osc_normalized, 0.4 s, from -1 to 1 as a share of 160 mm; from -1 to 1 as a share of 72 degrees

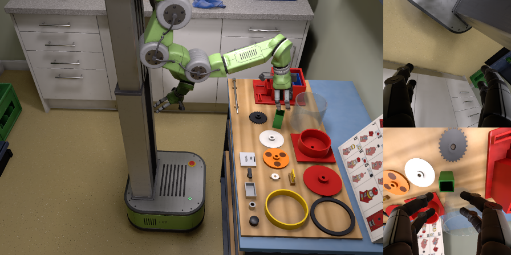R 523 -149 995, 25 -7 -96, 26 96 0, 51, tips 18 -34 147, 18 34 147, -18 34 146, -18 -34 147. L -3 257 591, -44 24 -87, -80 -55 25, 126, tips 18 74 147, 18 -74 147, -18 -74 147, -18 74 147. Base. Camera 182 -1282 1939, -2 71 -70, 100 4 1

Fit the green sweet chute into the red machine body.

[0.003, -0.002, -0.034, 0.000, 0.000, 0.000, 0.18, 0.000, 0.000, 0.000, 0.000, 0.000, 0.000, 0.000, 0.000, 0.000, 0.000, 0.000, 0.000, 0.000, 0.000, 0.000, 0.000, 0.000, 0.000, -1.00, 0.000, 0.000, 0.000, 0.000, 0.000, 0.000, 0.000, 0.000, 0.000, 0.000, 0.000, 0.000, 0.000, 0.000, 0.000]
